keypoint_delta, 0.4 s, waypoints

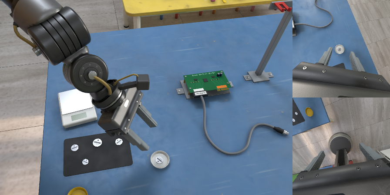R -323 351 -4, 0 100 0, 11 0 -99, 110. L 9 510 301, 59 79 -19, -31 0 -95, 55. Camera 1428, 1 78 63, 100 -1 0

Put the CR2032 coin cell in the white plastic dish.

done
